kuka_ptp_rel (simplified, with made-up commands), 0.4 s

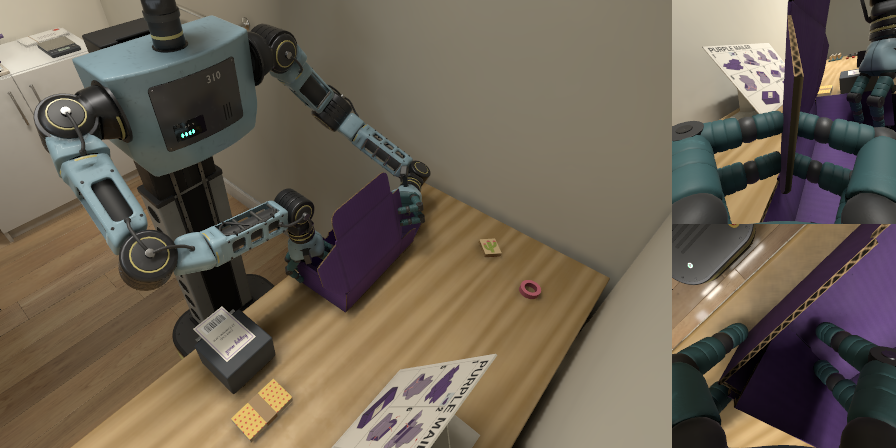R joints 55 12 -92 95 50 -77 34, 364 63 36, 9 13 -99, 61 78 16, 54, tips 19 -37 129, 19 34 130, -19 35 128, -19 -36 127. L joints 2 38 -7 66 141 -80 -37, 460 264 127, 39 -92 10, -89 -40 -23, 0, tips 19 7 107, 19 -6 107, -19 -7 106, -19 6 107. Torso joints 767. Base. Camera 864 -390 865, -49 52 -70, 73 68 0

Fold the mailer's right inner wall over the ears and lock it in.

R: PTP_REL {A1 -0.34, A2 -4.62, A3 2.09, A4 -12.04, A5 11.66, A6 -3.33, A7 -14.52}
R: GRIP(53.8)
R: SET_index({index_x 0.0, index_y 0.3, index_z -1.0})
R: SET_middle({middle_x 0.0, middle_y -0.1, middle_z -1.0})
R: SET_ring({ring_x 0.0, ring_y 2.7, ring_z -1.0})
L: PTP_REL {A1 4.61, A2 2.53, A3 -3.73, A4 -1.98, A5 -1.85, A6 -1.38, A7 10.75}
